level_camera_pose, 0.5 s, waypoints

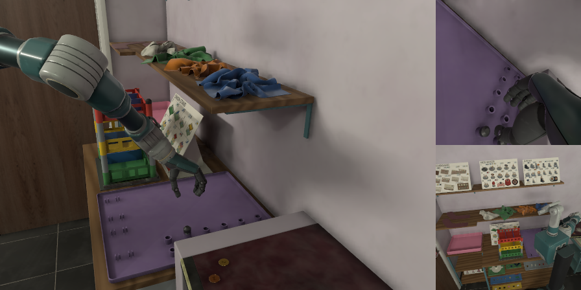R -88 528 900, 5 99 -9, 94 -1 35, 41, tips 15 19 125, 21 75 125, 4 75 125, -13 75 122, -28 77 109. Base. Camera 679, 0 38 92, 100 -1 0
R478632475505599491594499535041t500500500i500500500m500500500r500500500l500500500 B500500500

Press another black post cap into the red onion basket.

R484652453506599489593499538041
